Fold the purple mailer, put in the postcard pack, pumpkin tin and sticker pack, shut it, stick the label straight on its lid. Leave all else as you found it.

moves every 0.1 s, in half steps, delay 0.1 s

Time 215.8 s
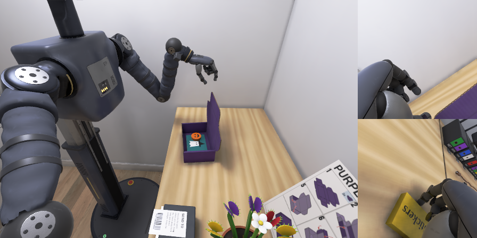C535 R506663213482595475582500443047t515504625i515588626m506544574r490540566l479539559e439577280 L533580439534594496407535511019t515477625i515430625m506457574r490460566l478461560e471614474

Rt501508500i501490500m500500497r500500497l500500498
Rt500513500i501486500
Rt501512499i501487499m500500497r500500497l500500497
Rt501512499i501488499m500500497r500500497
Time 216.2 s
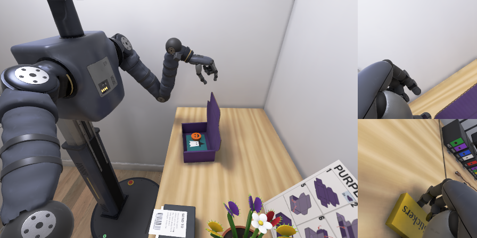C535 R506663213482595475582500443037t515510625i515580626m506544571r490540563l479539558e439577280 L533580439534594496407535511019t515477625i515430625m506457574r490460566l478461560e471614474

Rt501512498i501487498m500500497r500500497l501500498
Rt501513498m500500497r500500497l501501498
Rt501513498i502486498m500500497r500500497l500501498
R500480500m500500497l500500498e490476487
R498448501m500500497r500501498l500500498
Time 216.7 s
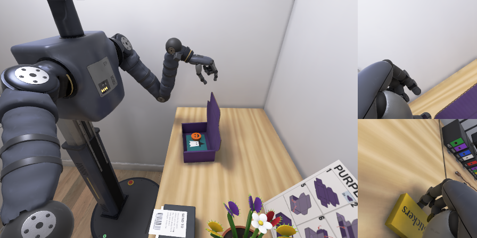C535 R506663213482595475582500443033t515513624i515578625m506544567r491540559l479540554e439577280 L533580439534594496407535511019t515477625i515430625m506457574r490460566l478461560e471614474

R496426511500498500500
R490424526500496500500t500513499m500501498r499501499l500501498
R483434549500492500500
R474450570500488500500r499501499l500501499
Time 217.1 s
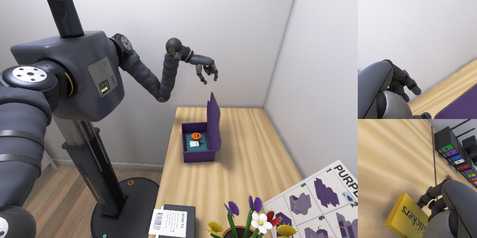C535 R505651215482595474583500444033t515513624i516578625m506544564r490541557l479540552e430566272 L534580439534594496407535511019t515477625i515430625m506457574r490460566l478461560e471614474

R470466590500486500500
R468476600503484501500
R467482607503480501500t501513499r500502499
R469484608501478502500
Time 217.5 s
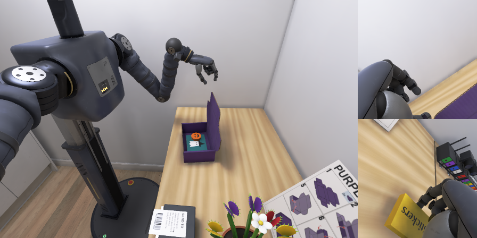C535 R499642233485595472588500452033t515513624i516578625m506545563r490542557l478541551e414558267 L533580439534594496407535511019t515477625i515430625m506457574r490460566l478461560e471614474

R474482608501474502500
R478482608503470501500
R481484609503466501500
R483484610502464499500
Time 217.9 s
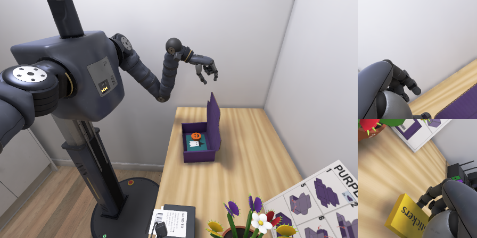C535 R494638255490595470595500469033t515513624i516578625m506545563r490543556l478541551e404554266 L533580439534594496407535511019t515477625i515430625m506457574r490460566l478461560e471614474

R484482612502464499500
R485482609501464502500
R487482609501464502500
R489482608501464502500
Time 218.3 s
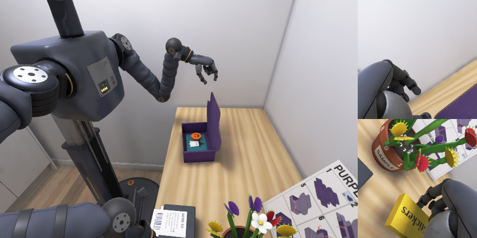C535 R490634279498595469600500495033t515513624i516578625m506545563r490543556l478541551e400552266 L533580439534594496407535511019t515477625i515430625m506457574r490460566l478461560e471614474

R495484607500464500500e517502499
R506488607502464499500e533508501
R519492606502466499500e552518503
R528496606501466502500t502513499i500486498l500501500
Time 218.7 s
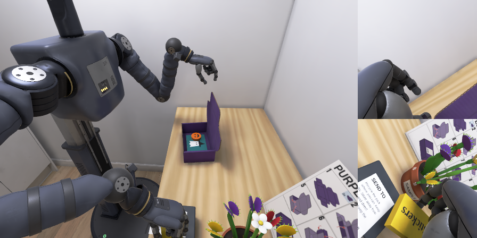C535 R490631301507595469598500522033t515513624i516578625m506545563r490543556l478541551e403553266 L533580439534594496407535511019t515477625i515430625m506457574r490460566l478461560e471614474

R536496605501466502500
R537496604502468499500
R537496602502468499500
R537496602500466500500
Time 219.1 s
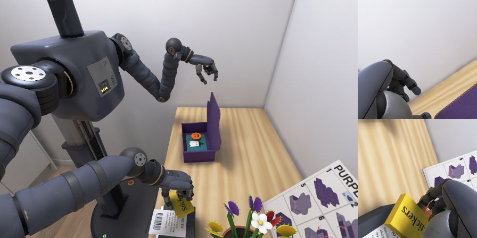C535 R497630324514595472589500545033t516513625i514577625m506545563r490543556l478542551e418559268 L534580439534594496407535511019t515477625i515430625m506457574r490460566l478461560e471614474

R537496604500466500500e590518530
R537498604502468499500e591514538
R537498602502468499500
R537496602500466500500t500514498i502487498
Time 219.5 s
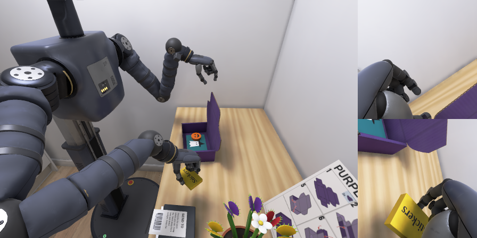C535 R505630346520595476576500565033t516513625i514577625m506545563r490543556l478542551e437564274 L533580439534594496407535511019t515477625i515430625m506457574r490460566l478461560e471614474

R525496572500476500500
R510498533
hold
R498498496502500499500
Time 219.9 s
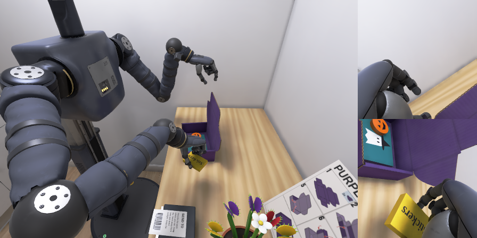C535 R510629361523595480564501577033t516513624i515578625m506545563r490543556l478542551e449566281 L534580439534594496407535511019t515477625i515430625m506457574r490460566l478461560e471614474

hold
hold
B494500507
B480500522
